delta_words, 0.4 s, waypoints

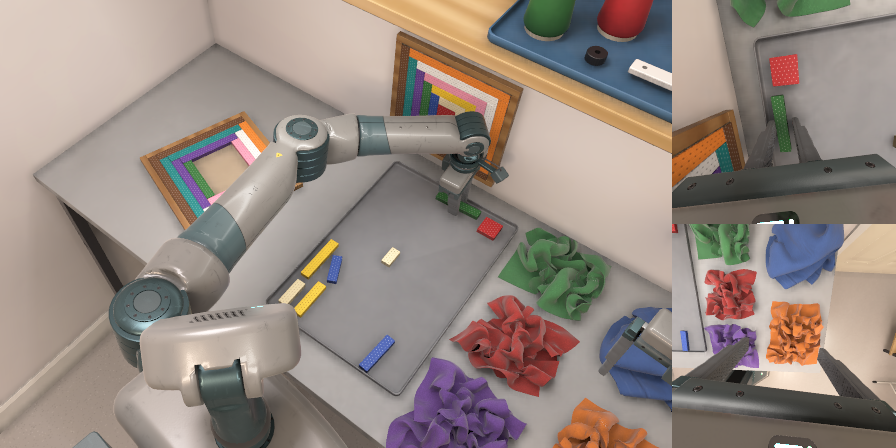R 452 891 329, 0 100 0, 72 0 -70, 128. L 274 1149 887, 7 99 10, -57 12 -81, 31. Camera 1172, -1 81 59, 100 1 0

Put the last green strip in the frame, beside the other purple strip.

R right 0 L left 11 up 2 near 14 tipnear 5 tipleft 3 close 1
